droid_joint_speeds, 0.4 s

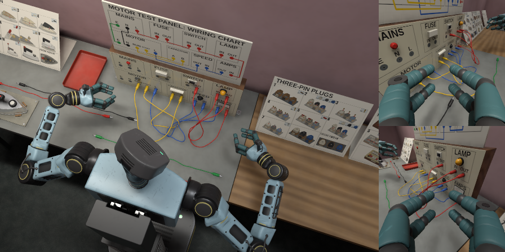R joints -39 48 44 126 121 -60 30, 400 -286 212, 55 78 -29, 82 -57 0, 22, tips 19 -19 131, 19 19 131, -19 20 131, -19 -19 131. L joints -34 45 42 126 118 -64 33, 401 287 210, 55 -78 -30, -82 -57 0, 23, tips 19 20 131, 19 -20 131, -19 -19 131, -19 19 131. Torso joints 662. Base. Camera -224 -241 1682, 37 10 -92, 32 -95 2

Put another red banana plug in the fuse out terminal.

[-0.02, -0.03, 0.03, 0.03, 0.00, -0.01, 0.00, 0.80, 0.000, 0.000, 0.000, 0.000, 0.000, 0.000, 0.000, 0.000, 0.000, 0.000, 0.000, 0.000, -0.02, -0.03, 0.04, 0.02, 0.01, -0.02, 0.00, 0.80, 0.000, 0.000, 0.000, 0.000, 0.000, 0.000, 0.000, 0.000, 0.000, 0.000, 0.000, 0.000, 0.000, -0.119, 0.047, 0.000]
